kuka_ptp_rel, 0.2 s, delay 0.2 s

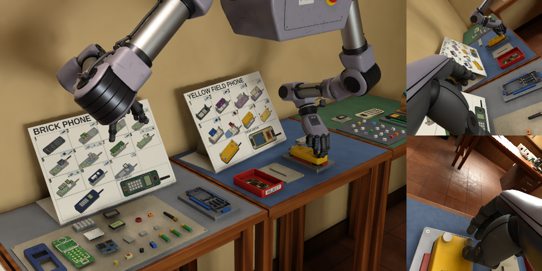R joints -11 19 85 31 -109 -162, 188 -394 60, 0 0 -100, -94 33 0, 19, tips 15 30 125, 22 64 125, 5 63 125, -11 40 66, -27 38 60. L joints -18 53 125 90 -68 -58, 319 281 289, 0 -17 -98, -18 97 -17, 96, tips 15 12 123, 26 -105 124, 5 -106 125, -16 -106 122, -40 -102 103. Torso joints 731. Base. Camera -832 924 767, 73 -58 -36, -63 -78 -3

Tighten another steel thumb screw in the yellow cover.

R: PTP_REL {A1 0.11, A2 -0.17, A3 -0.28, A4 -0.20, A5 0.14, A6 -0.12}
R: GRIP(9.0)
R: SET_thumb({thumb_x 0.0, thumb_y 3.0, thumb_z 0.0})
R: SET_index({index_x 0.3, index_y -3.1, index_z 1.0})
R: SET_middle({middle_x 0.0, middle_y -4.1, middle_z -0.8})
L: PTP_REL {A1 -0.01, A2 0.06, A3 -0.01, A4 0.04, A5 0.04, A6 -0.01}
